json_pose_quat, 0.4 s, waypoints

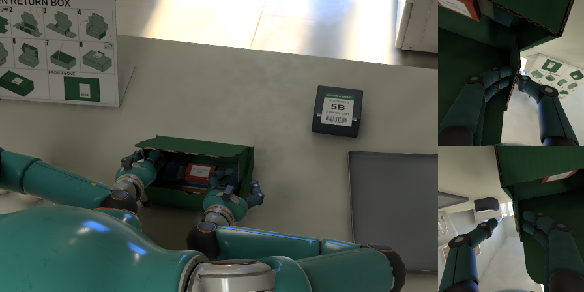R 446 -142 135, 92 -4 -38, 9 99 12, 42, tips 0 -31 145, 12 28 147, -12 28 147. L 486 89 133, 93 14 -35, -24 94 -24, 0, tips 0 8 144, 12 -5 144, -12 -9 145. Base. Camera -245 -333 1061, 63 21 -75, 25 -97 -6
{"right": {"position": [0.446, -0.142, 0.135], "rotation": [0.555, 0.070, 0.829, 0.023], "gripper": 0.042, "thumb": [0.000, -0.031, 0.145], "index": [0.012, 0.028, 0.147], "middle": [-0.012, 0.028, 0.147]}, "left": {"position": [0.486, 0.089, 0.133], "rotation": [0.569, -0.168, 0.805, -0.030], "gripper": 0.000, "thumb": [0.000, 0.008, 0.144], "index": [0.012, -0.005, 0.144], "middle": [-0.012, -0.009, 0.145]}, "base": [0.000, 0.000, 0.000]}

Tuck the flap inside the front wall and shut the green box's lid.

{"right": {"position": [0.458, -0.212, 0.170], "rotation": [0.462, 0.228, 0.857, 0.017], "gripper": 0.068, "thumb": [0.000, -0.043, 0.145], "index": [0.012, 0.042, 0.147], "middle": [-0.012, 0.042, 0.146]}, "left": {"position": [0.486, 0.089, 0.132], "rotation": [0.567, -0.171, 0.805, -0.031], "thumb": [0.000, -0.006, 0.137], "index": [0.012, 0.002, 0.141], "middle": [-0.012, 0.004, 0.139]}}
